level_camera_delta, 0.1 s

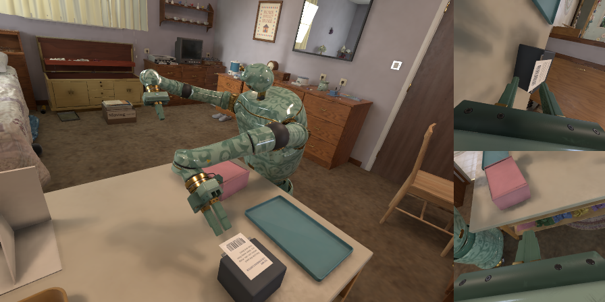R -252 389 1045, 42 69 -58, -81 0 -59, 0. L 47 461 467, 57 52 -64, 34 -85 -39, 41. Base. Camera 550, 6 45 89, 99 -13 0

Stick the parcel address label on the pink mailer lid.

R500500500500500500501 L516501483500502500500 B500500500
